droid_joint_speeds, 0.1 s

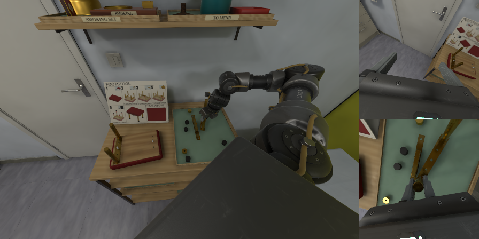R joints 98 85 -110 125 -67 -21 -43, 402 -508 958, 32 -6 -94, -19 -98 0, 21. L joints 2 108 26 138 -55 -7 -47, 472 392 1266, 79 -17 -59, -27 -96 -9, 110. Torso joints 791. Base. Head -41 46. Camera 110 -53 1488, 52 -45 -72, -66 -76 0

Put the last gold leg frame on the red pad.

[0.25, -0.64, -0.30, 0.10, 0.02, -0.02, 0.48, 1.00, 0.03, -0.02, 0.01, 0.03, -0.03, 0.01, 0.02, 0.00, 0.001, 0.000, 0.000, 0.00, 0.00, 0.00]
